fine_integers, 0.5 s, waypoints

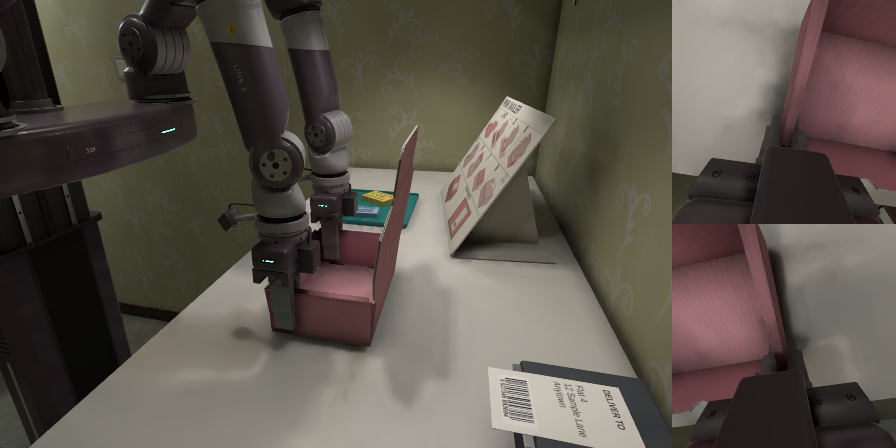R 433 -98 30, -1 -2 -100, 1 -100 2, 13. L 434 123 30, 0 3 -100, 1 -100 -3, 13. Base. Camera 647 -552 365, -27 89 -37, 96 28 -3
43321,-9796,2973,31199,143,-141,1287,43356,12284,2981,-31149,-122,-15,1293,0,0,0

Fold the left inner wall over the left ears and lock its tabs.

43370,-9815,2907,31049,157,-122,458,43383,12240,3014,-31012,-133,-9,0,-8,-16,-2
